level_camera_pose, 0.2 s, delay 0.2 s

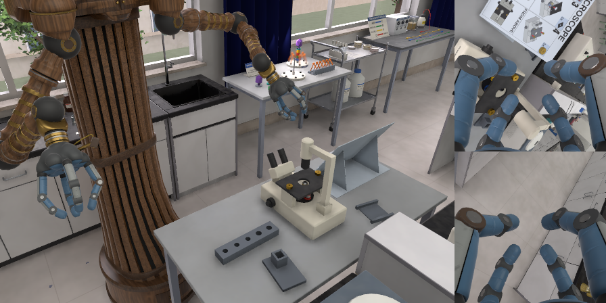R -405 604 715, 34 71 -62, -82 -10 -56, 50, tips 0 -35 179, 35 0 179, 0 35 179, -35 0 179. L 314 695 1476, 60 74 -29, 72 -34 61, 60, tips 0 40 179, 40 0 179, 0 -40 179, -40 0 179. Base. Camera 1073, -1 52 85, 100 2 0
R399651429534571438418490444050t500500500i500500500m500500500r500500500 L579674619560574471572466561060t500500500i500500500m500500500r500500500 B500500500

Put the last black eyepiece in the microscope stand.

Rr500500501 L578674620560574471572466561060
